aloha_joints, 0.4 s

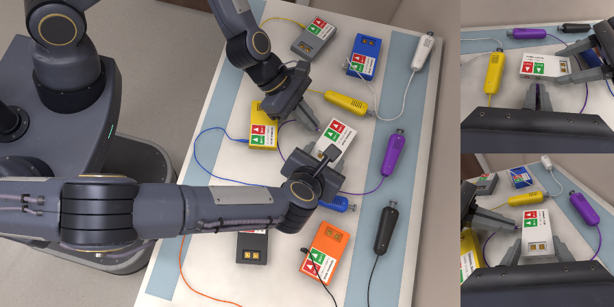R joints -16 67 -3 59 44 39 89, 665 112 820, 25 74 -62, 95 -32 0, 59. L joints 35 47 42 105 50 -22 81, 622 180 817, 74 -24 -63, -30 -95 0, 5. Torso joints 409. Base. Camera 550 -233 1626, -9 34 -94, 96 28 1
[0.608, 0.825, 0.733, 1.835, 0.876, -0.384, 1.413, 0.05, -0.271, 1.169, -0.047, 1.026, 0.769, 0.686, 1.560, 0.54, 0.409, 0.000, 0.000, 0.000]

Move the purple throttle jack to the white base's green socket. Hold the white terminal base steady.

[0.590, 0.829, 0.714, 1.808, 0.893, -0.357, 1.390, 0.00, -0.271, 1.170, -0.047, 1.022, 0.765, 0.696, 1.559, 0.45, 0.409, 0.000, 0.000, 0.000]
